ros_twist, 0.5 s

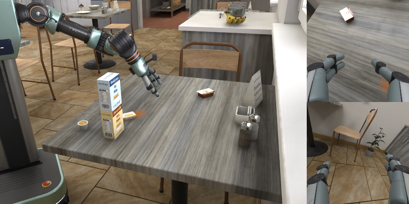R 401 -255 644, 81 48 -34, 58 -72 38, 126, tips 0 -75 146, 12 74 147, -12 74 147. L 467 611 813, 13 53 -84, 88 -45 -15, 63, tips 0 41 145, 12 -40 146, -12 -40 147. Camera 1426 164 1252, -82 37 -43, 42 91 -3

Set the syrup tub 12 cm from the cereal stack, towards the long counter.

right_twist: {linear: {x: 0.000, y: -0.002, z: -0.063}, angular: {x: 0.00, y: 0.00, z: 0.00}}
right_gripper: {position: 0.126}
right_thumb: {thumb_x: 0.000, thumb_y: 0.000, thumb_z: 0.000}
right_index: {index_x: 0.000, index_y: 0.000, index_z: 0.000}
right_middle: {middle_x: 0.000, middle_y: 0.000, middle_z: 0.000}
left_twist: {linear: {x: 0.000, y: 0.000, z: 0.000}, angular: {x: 0.00, y: 0.00, z: 0.00}}
left_gripper: {position: 0.063}
left_thumb: {thumb_x: 0.000, thumb_y: 0.000, thumb_z: 0.000}
left_index: {index_x: 0.000, index_y: 0.000, index_z: 0.000}
left_middle: {middle_x: 0.000, middle_y: 0.000, middle_z: 0.000}
